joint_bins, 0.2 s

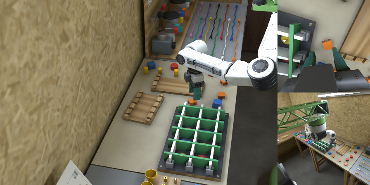R joints -85 66 105 111 -63 -86 -59, 661 137 67, -1 0 -100, 47 -88 0, 50. Torso joints 552. Base. Camera 474 1520 1081, 25 -77 -59, -96 -28 -4

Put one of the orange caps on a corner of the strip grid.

134 123 127 123 132 127 118 137 128 128 128 128
